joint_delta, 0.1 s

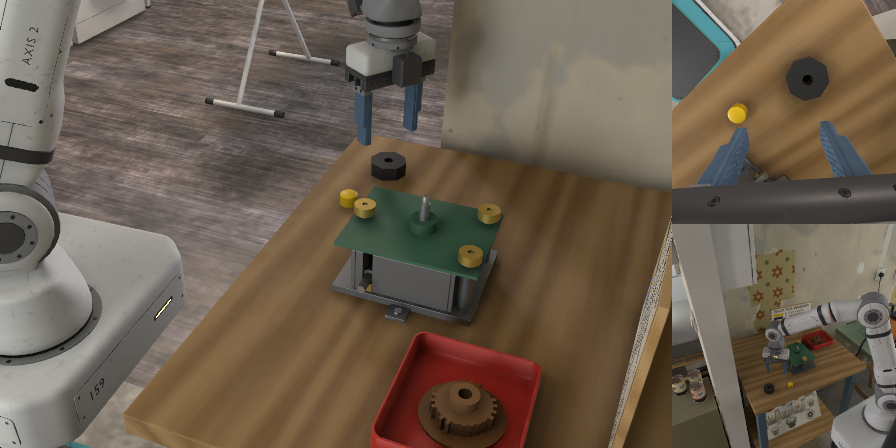R joints -44 16 103 0 61 82, 416 338 957, 0 0 -100, 62 79 0, 66. Torso joints 385. Base. Camera 641 -534 1412, -27 78 -56, 95 33 0

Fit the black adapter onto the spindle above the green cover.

R468545478505474425500 B500500500
